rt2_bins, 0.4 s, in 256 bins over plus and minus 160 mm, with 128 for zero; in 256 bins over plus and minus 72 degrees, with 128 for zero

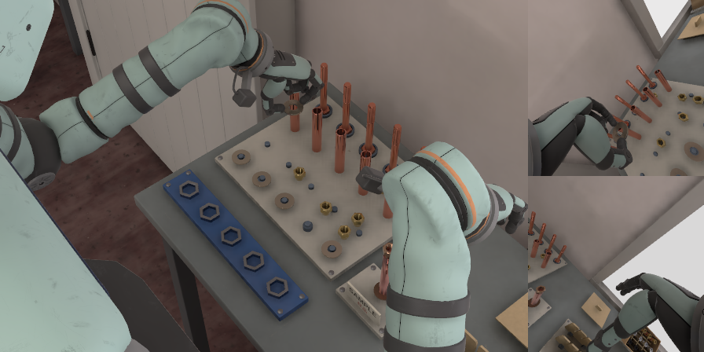R 449 -130 269, 0 0 -100, 100 0 0, 81, tips 13 -10 103, 18 89 104, 3 90 105. L 501 244 141, 1 1 -100, -98 21 -1, 14, tips 14 -20 91, 14 -56 92, 5 -37 55. Base. Camera 2 -404 998, 35 52 -78, 80 -61 -4

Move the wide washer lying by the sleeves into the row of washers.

0 128 128 128 128 128 128 0 128 128 128 128 128 128 128 128 128 107 86 98 128 128 99 255 128 128 128 128 128 128 128 128 128 128 128 128
